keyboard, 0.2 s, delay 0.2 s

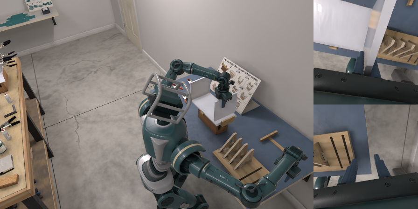R 520 1204 732, -3 100 6, 53 7 -84, 40. L 295 1086 1197, 0 100 0, 44 0 -90, 9. Base. Camera 2163, -8 65 76, 99 12 0

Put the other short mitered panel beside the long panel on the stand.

L> d3 f9 s4 x9
